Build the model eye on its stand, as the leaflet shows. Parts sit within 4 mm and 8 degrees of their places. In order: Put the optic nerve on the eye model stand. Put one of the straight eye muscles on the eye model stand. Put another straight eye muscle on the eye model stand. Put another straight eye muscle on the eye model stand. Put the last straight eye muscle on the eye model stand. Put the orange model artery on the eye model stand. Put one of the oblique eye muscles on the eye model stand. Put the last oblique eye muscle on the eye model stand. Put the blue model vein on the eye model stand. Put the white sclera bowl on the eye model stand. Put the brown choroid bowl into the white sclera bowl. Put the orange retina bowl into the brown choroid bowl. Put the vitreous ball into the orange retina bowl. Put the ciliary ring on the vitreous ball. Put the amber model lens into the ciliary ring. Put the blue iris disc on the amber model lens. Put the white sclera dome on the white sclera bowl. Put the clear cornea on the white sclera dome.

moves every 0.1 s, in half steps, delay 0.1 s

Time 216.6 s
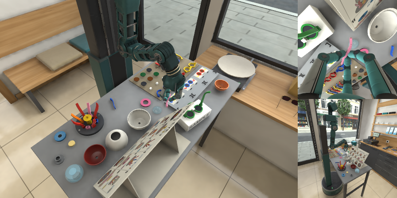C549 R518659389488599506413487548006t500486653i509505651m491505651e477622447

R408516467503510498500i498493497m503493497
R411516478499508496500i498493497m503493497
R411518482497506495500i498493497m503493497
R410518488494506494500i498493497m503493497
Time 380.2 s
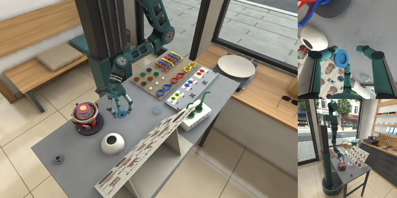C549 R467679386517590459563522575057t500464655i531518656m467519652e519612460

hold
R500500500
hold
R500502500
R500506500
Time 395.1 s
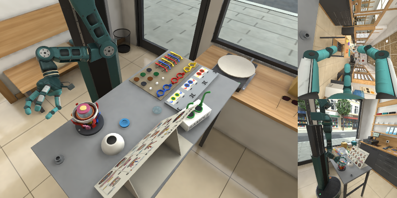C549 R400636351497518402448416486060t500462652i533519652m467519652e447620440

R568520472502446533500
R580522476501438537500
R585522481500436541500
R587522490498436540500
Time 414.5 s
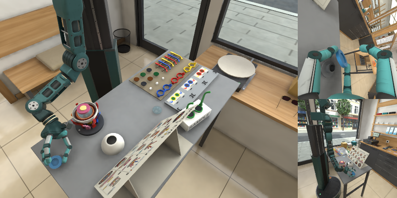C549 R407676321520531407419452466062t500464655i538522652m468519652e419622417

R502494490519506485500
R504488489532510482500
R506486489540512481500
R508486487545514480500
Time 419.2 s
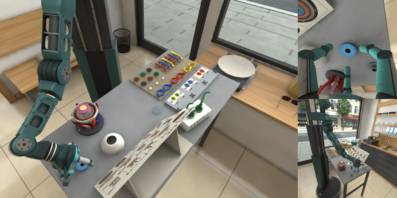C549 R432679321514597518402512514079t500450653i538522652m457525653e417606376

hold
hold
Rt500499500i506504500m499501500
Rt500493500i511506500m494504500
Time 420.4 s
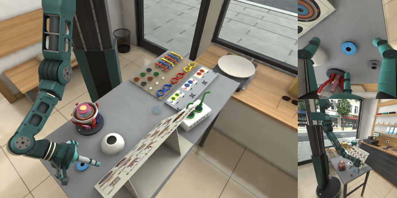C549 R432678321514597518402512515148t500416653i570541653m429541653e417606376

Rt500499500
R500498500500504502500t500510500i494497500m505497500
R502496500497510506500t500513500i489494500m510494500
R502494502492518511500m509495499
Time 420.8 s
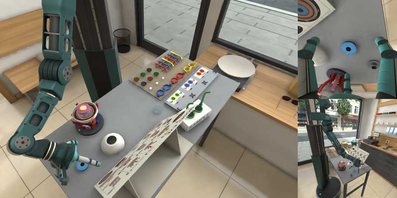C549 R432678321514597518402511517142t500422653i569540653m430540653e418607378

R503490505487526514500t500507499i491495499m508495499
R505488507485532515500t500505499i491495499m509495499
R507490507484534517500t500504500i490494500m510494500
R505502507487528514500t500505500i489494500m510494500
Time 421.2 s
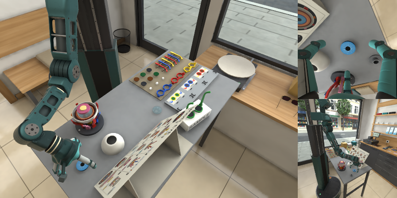C549 R432676322506600506407503535116t500433652i557533652m442533652e422615391

R503520505490518508500t500507500i489494500m511494500
R500524502495510505500t500508500i490494500m510494500
R500514500t500508500i490494500m510494500
Rt500508500i490494500m510494500
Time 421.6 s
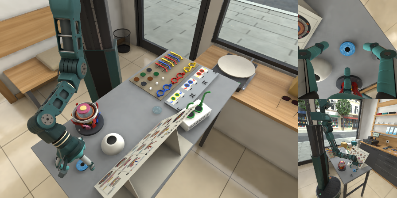C549 R433679322500600500412500547091t500441652i544525652m455526652e424618396

Rt500508500i491495500m510494500
Rt500508500i496498500m504498500
Rt500511500i497498500m504498500
Rt500512500
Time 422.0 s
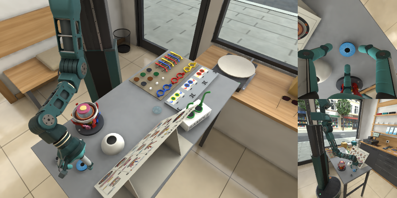C549 R433679322500600500412500547071t500451652i535520652m464521653e424618396

Rt500502500i495497499m505497499
R500502500t500501500i499499500m501499500
R500508500t500501500
R500514500t500506499i496498499m504498499
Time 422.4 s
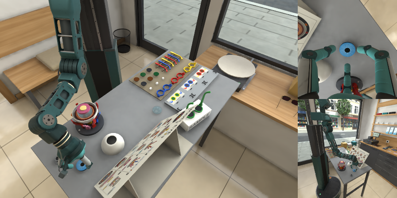C549 R433680322500600500411500547062t500458652i532519652m467519652e424617396

R500518500t500503500i501500500m499500500
R500520500
R500518500
R500512500
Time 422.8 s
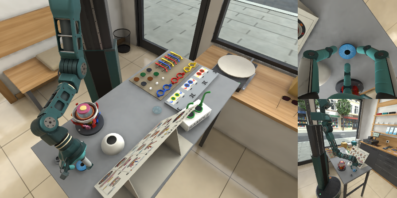C549 R433684322500600500411500547060t500461652i533519652m467519652e424617396

R500508500
R500506500
hold
hold
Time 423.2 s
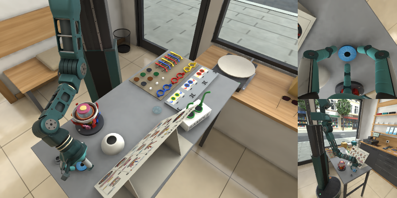C549 R433685322500600500412500547060t500461652i533519652m467519652e423617395

Rt500501500i499499500m501499500
Rt500505500i496498500m504498500
hold
Rt500505500i496498500m504498500
Rt500505500i496498500m504498500
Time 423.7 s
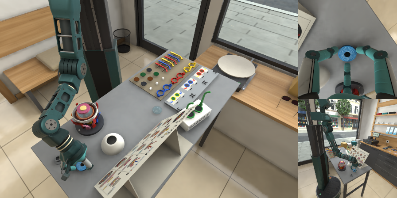C549 R433685322500600500412500547051t500466652i529517652m470517652e423617395

Rt500505500i496498500m504498500
Rt500505500i496498500m504498500
Rt500505500i496498500m504498500
Rt500499500i501500500m501500500
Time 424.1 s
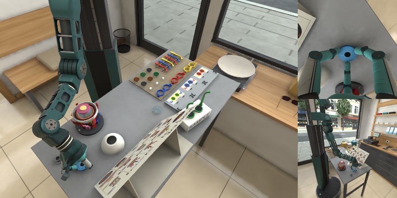C549 R433685322500600500412500547041t500473653i525515652m474515652e424617395

Rt500503499i496497499m504497499
Rt500507498i491495497m509495497
Rt500509497i489494496m510494496
Ri490494496m510494496
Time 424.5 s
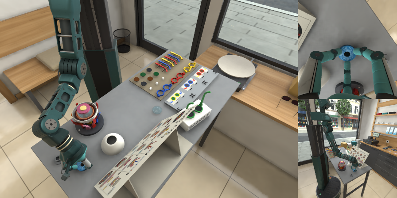C549 R433685322500600500412500547036t500475652i523513652m477513652e424617395

Rt500507497
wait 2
R500494500
R500486500
R500476498
R500468500
R500462500
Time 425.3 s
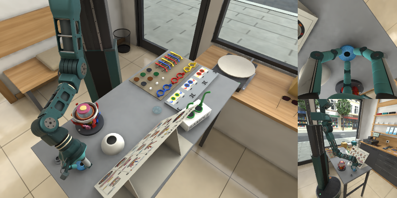C549 R433680322500600500411500547036t500475651i523513652m477513652e424617396

R500462500
R500476500
R500492500
hold
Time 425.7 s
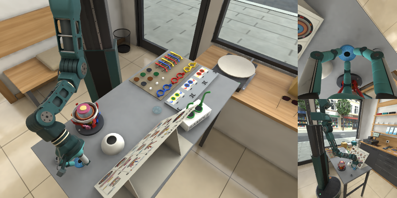C549 R433675322500600500412500547036t500475651i523513652m477513652e424618396

hold
R500488500
R500472500
R496454497498506502500
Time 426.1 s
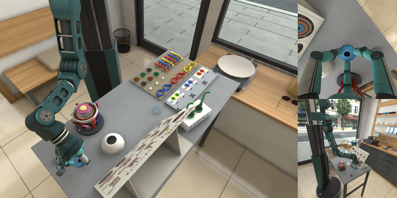C549 R433671322500600500412500547036t500475651i523513652m477513652e424618396

R493440497498512502500
R486424497496522501500
R482414501495530503500
R483424517496532501500
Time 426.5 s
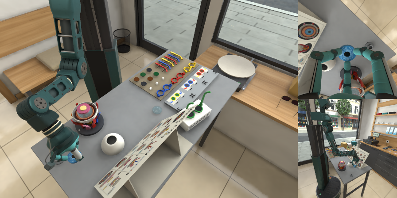C549 R430657322498600497420500559036t500475651i523513652m477513652e423618397

R486440532498532500500
R491460539500528500500
R496474534502520500500
R498490520502510498500
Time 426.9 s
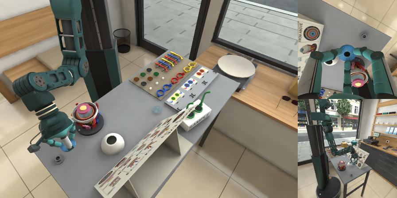C549 R428647329498600496433501574036t500475651i523513652m477513652e424620402

hold
R500502500502500500500
hold
R500500500 B499500500
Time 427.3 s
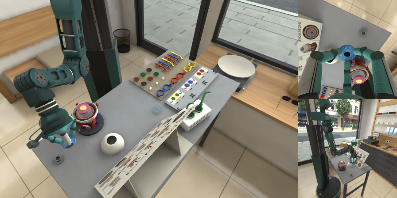C549 R428647330498600497434501575036t500475651i523513652m477513652e424620403

B491500501
B477500502
B461500498
B450501493
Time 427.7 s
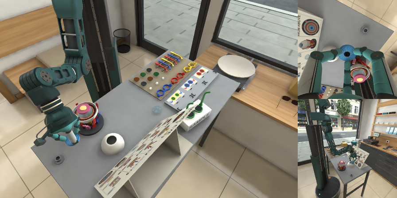C549 R430648340498600498432500573036t500475651i523513652m477513652e424620411

B445502494
B447502495
B455502497
R502504490500500500500 B467502498
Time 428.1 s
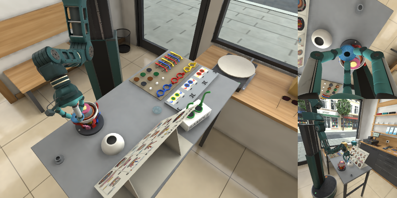C549 R428646364498600497432501573036t500475651i523513652m477513652e422620433

R503506488 B483502498
hold
hold
hold
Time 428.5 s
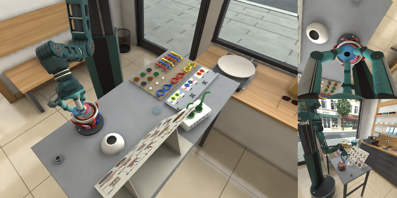C549 R427647365498600497432501574036t500475651i523513652m477513652e422620438

hold
hold
hold
hold
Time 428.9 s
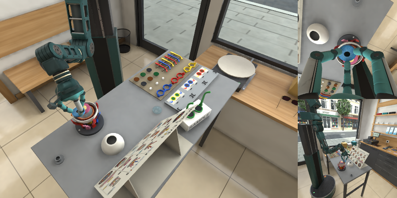C549 R428647365498600497432501573036t500475651i523513652m477513652e422620438

hold
R499496514502506498500 B500500500
R501490533502514498500
R500492545504518499500
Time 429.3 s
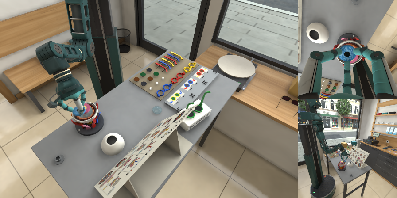C549 R428646368499600498436501577036t500475651i523513652m477513652e422621440

R500500547505518497500
R499514531
R500526510
R500522500502502500500
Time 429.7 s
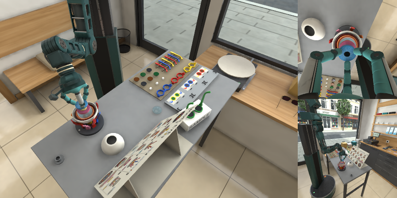C549 R428649375500600500442500582036t500475651i523513652m477513652e423622447

R500508498
hold
hold
R500502502
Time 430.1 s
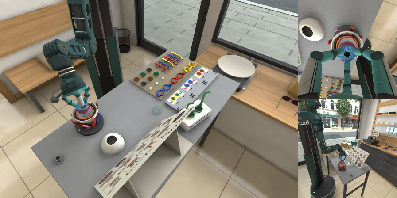C549 R428649375500600501443500582036t500475651i523513652m477513652e423622447

R502504502
R502510500
R500512500
R500512500
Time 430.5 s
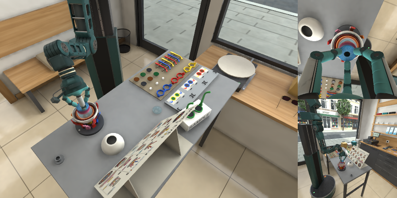C549 R428651375500600500443500582036t500475651i523513652m477513652e423622448

R500510500
R500508500
R500506500
R500504500
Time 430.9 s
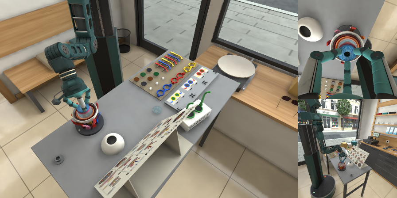C549 R428653375500600501443500582036t500475651i523513652m477513652e423622449

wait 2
Rt500505498i492495497m508495497
R500500500t500498500i499499499m501499499
R500498500t500491500i506504500m494504500
Rt500488501i509505501m491505501
R500496500t500490501i509505501
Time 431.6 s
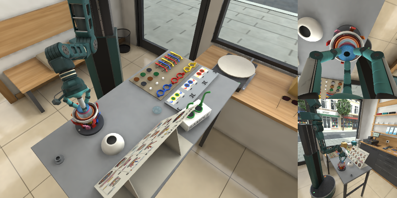C549 R428653375500600501443499582048t500467652i528516652m472516652e423622449

R500494500
R500492500t500499500i502501500m498501500
R500492500
hold
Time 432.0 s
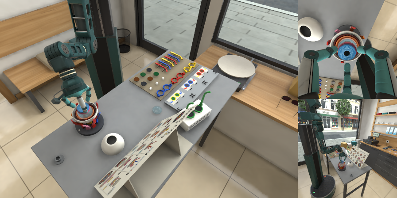C549 R428651375500600500443500582058t500463652i532519652m468519653e423622449

hold
hold
R500490500t500494500i505503500m495503500
R500478498t500488500i510506500m490506500
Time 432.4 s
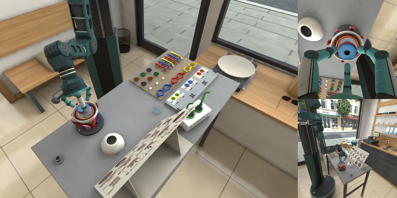C549 R428650375500600501443500582064t500460652i535520652m465520653e423622448

R507474485t500484500i514508500m486508500
R519480469500500498500t500483500i515509500m485509500
R538506447500498498500t500483500i516509500m484509500
R556530428500498498500t500487500i513507500m487507500
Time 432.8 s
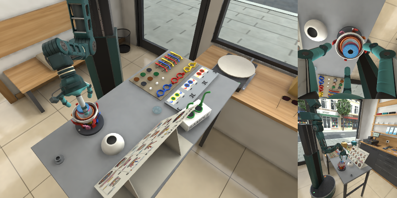C549 R432648369501600501442500582101t500440652i551529653m449529653e423621441

R568546423500498498500
R575552428500496498500
R579556439
R579558450498496500500
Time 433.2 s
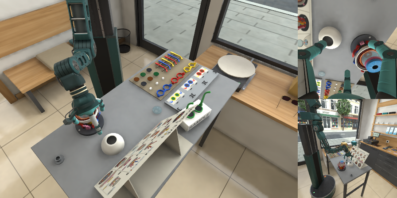C549 R450660352501600502440499580118t500433652i558534653m442534653e428617430

R572558462496496501500
R559556472
R541552482496500501500
R520546492
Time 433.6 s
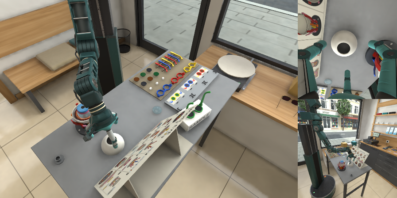C549 R460670347500600501439499579118t500433652i558534653m442534653e433614425

R507526497
R502508500498500500500
R500500500
hold
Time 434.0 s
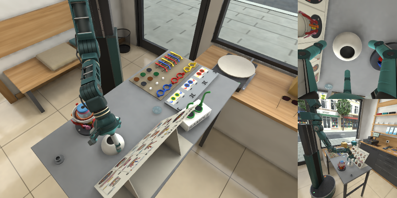C549 R461674347500600500439500579118t500433652i558534653m442534653e434614425

hold
R500504500
R500508500
R500518500
R500526500
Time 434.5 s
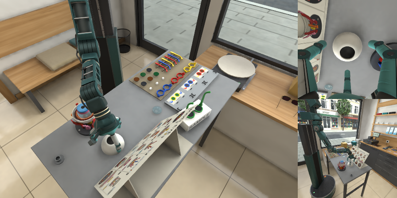C549 R461676347500600500439500579118t500433652i558534653m442534653e434614425

R500530500
R500528500
R500524500
R500522500
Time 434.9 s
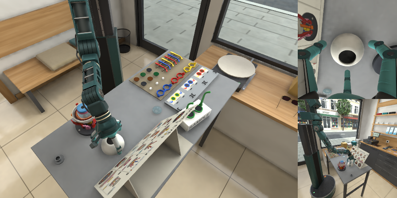C549 R461682347500600500439500579118t500433652i558534653m442534653e434614424

R500518500
R500514500
R500508500
R500506500
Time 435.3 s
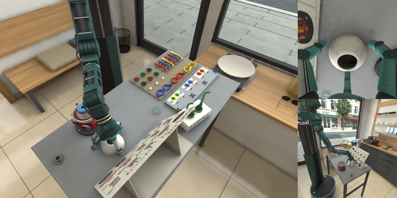C549 R461685347500600500439500580118t500433652i558534653m442534653e434613423

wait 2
R500500500
hold
Rt500505500i498499500m501499500
Rt500508500i496498500m503498500
Rt500506500
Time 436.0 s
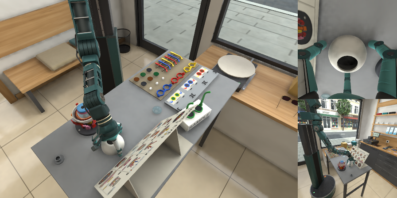C549 R461685347500600500439500579115t500436652i557533653m442533653e434613423

Rt500502500i496498500m503498500
Ri496498500m504498500
Ri496498500
Rt500501500i496498500m504498500
Rt500503500i496498500m504498500
Ri496498500m504498500
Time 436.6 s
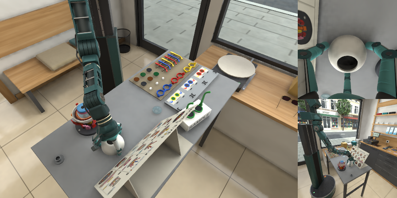C549 R461685347500600500439500579102t500440652i550529653m448530653e434613423

Rt500503500i496498500m504498500
Rt500503500i496498500m504498500
Ri500500499m499500500
Rt500500501i497498500m502499500
Rt500504500i492496500m507496500
Rt500505500i490494500m510494500
Rt500506499m509495499
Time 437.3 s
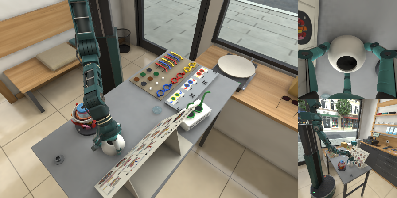C549 R461685347500600500439500579094t500444652i547527652m452528652e434613423

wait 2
Rt500505500
R500498500
R500492500
R500486500
R500476500
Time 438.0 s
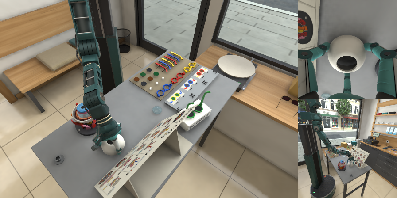C549 R461684347500600500439500579094t500444652i547527653m452528652e434613424

R500468502
R500462502
R500462500
R500476500
